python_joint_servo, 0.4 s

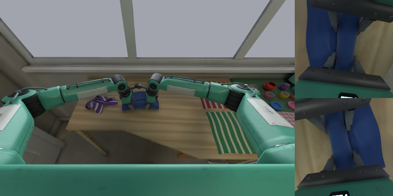R joints 66 21 -89 88 73 -69 -24, 578 5 756, 0 24 -97, 100 1 0, 53. L joints 65 34 -87 95 76 -67 -30, 572 92 755, 0 -27 -96, -100 0 0, 52. Torso joints 612. Base. Head 0 52. Camera 131 0 1395, 61 0 -79, 0 -100 0
right.servo_j([1.155, 0.372, -1.546, 1.531, 1.282, -1.204, -0.424])
right.gripper.move(0.053)
left.servo_j([1.133, 0.599, -1.525, 1.656, 1.320, -1.164, -0.527])
left.gripper.move(0.052)
torso.move(0.612)
base.move(0.000, 0.000, 0.000)
head.move(-0.002, 0.907)

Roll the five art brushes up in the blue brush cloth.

right.servo_j([1.153, 0.377, -1.547, 1.545, 1.278, -1.205, -0.414])
right.gripper.move(0.046)
left.servo_j([1.128, 0.602, -1.526, 1.662, 1.323, -1.166, -0.523])
left.gripper.move(0.047)
